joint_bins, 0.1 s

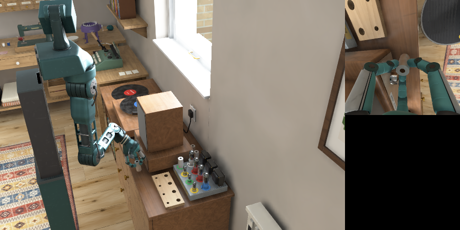R joints -54 -11 101 -53 -90 -81, 334 131 65, 24 -5 -97, -72 66 -21, 22, tips 0 -18 150, 18 10 151, -17 10 151. Torso joints 764. Base. Camera -38 -1359 1295, 31 79 -52, 92 -38 -2

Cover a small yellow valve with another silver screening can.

131 127 133 130 124 124 12 128 128 128 128 128 128 128 128 128 128 128 128 128
